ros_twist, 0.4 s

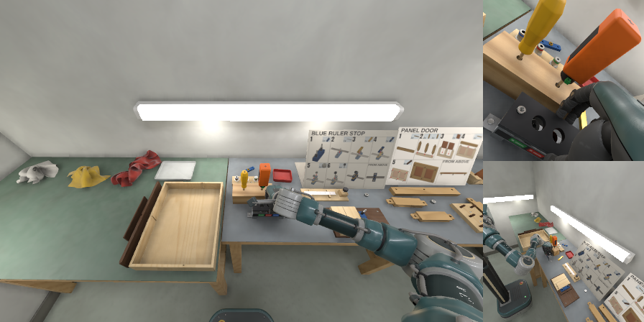R 489 -121 99, 2 0 -100, 100 -1 2, 45, tips 15 14 124, 24 74 125, 6 74 125, -10 42 56, -22 42 51. Base. Head 0 45. Camera 135 -4 712, 70 0 -71, 0 -100 0

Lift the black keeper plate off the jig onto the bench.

twist: {linear: {x: -0.127, y: -0.014, z: 0.025}, angular: {x: 0.00, y: 0.00, z: 0.00}}
gripper: {position: 0.030}
thumb: {thumb_x: 0.000, thumb_y: 0.000, thumb_z: 0.000}
index: {index_x: 0.000, index_y: 0.000, index_z: 0.000}
middle: {middle_x: 0.000, middle_y: 0.000, middle_z: 0.000}
ring: {ring_x: 0.000, ring_y: 0.000, ring_z: 0.000}
little: {little_x: 0.000, little_y: 0.000, little_z: 0.000}
cmd_vel: {linear: {x: 0.000, y: 0.000}, angular: {z: 0.000}}
head: {pan: 0.00, tilt: 0.00}
